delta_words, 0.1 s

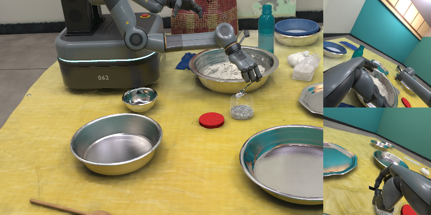R 291 773 1511, 29 96 -1, 30 -10 -95, 0, tips 17 35 107, 24 52 110, 6 44 70, -13 41 62. L 62 627 1986, 4 32 -95, -100 10 0, 96, tips 17 13 122, 29 -106 124, 6 -107 125, -18 -107 121. Camera 892, -4 49 87, 100 9 0

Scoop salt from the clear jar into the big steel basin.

R right 2 down 2 away 2 tipnear 5 tipleft 6t501503499i500495497m500500500r500500500
